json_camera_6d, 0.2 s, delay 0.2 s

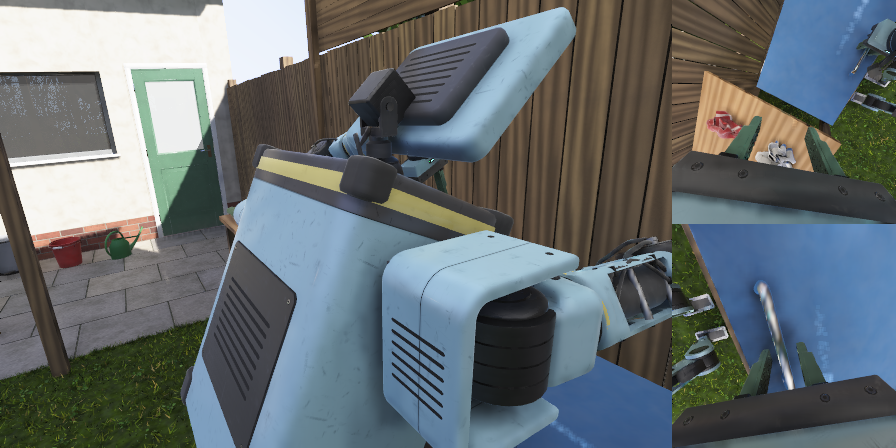R 301 349 796, 34 85 40, 81 -48 33, 35. L 240 -58 933, 36 84 42, -71 53 -46, 61. Base. Camera 776, -6 -96 -28
{"right": {"position": [0.301, 0.349, 0.796], "rotation": [-0.474, -0.208, 0.855, 0.812, -0.478, 0.334], "gripper": 0.035}, "left": {"position": [0.240, -0.058, 0.933], "rotation": [0.610, 0.129, -0.782, -0.707, 0.534, -0.464], "gripper": 0.061}, "base": [0.000, 0.000, 0.000]}

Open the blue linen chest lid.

{"right": {"position": [0.304, 0.357, 0.800], "rotation": [-0.475, -0.209, 0.855, 0.812, -0.479, 0.334], "gripper": 0.035}, "left": {"position": [0.240, -0.058, 0.934], "rotation": [0.610, 0.129, -0.782, -0.707, 0.534, -0.464], "gripper": 0.061}, "base": [0.000, 0.000, 0.000]}
